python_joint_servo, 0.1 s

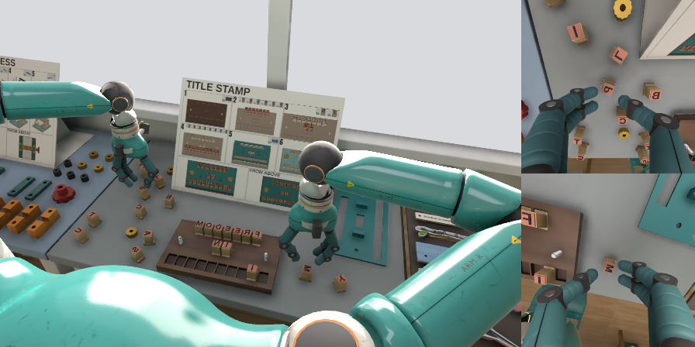R joints 114 78 -73 131 -79 87 -29, 395 -180 869, -1 0 -100, 31 -95 0, 28, tips 0 -23 145, 12 22 146, -12 22 147. L joints 128 81 -97 103 -76 79 -47, 522 273 863, 0 0 -100, -7 -100 -1, 28, tips 0 23 145, 12 -22 147, -12 -22 147. Torso joints 354. Base. Camera -77 -196 1451, 76 19 -63, 25 -97 1
right.servo_j([1.995, 1.363, -1.266, 2.286, -1.376, 1.522, -0.501])
right.gripper.move(0.028)
right.move_thumb(0.000, -0.023, 0.145)
right.move_index(0.012, 0.022, 0.146)
right.move_middle(-0.012, 0.022, 0.147)
left.servo_j([2.227, 1.409, -1.701, 1.804, -1.322, 1.378, -0.820])
left.gripper.move(0.028)
left.move_thumb(0.000, 0.023, 0.145)
left.move_index(0.012, -0.022, 0.147)
left.move_middle(-0.012, -0.022, 0.147)
torso.move(0.354)
base.move(0.000, 0.000, 0.000)

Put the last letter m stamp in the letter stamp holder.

right.servo_j([1.989, 1.366, -1.272, 2.289, -1.390, 1.521, -0.459])
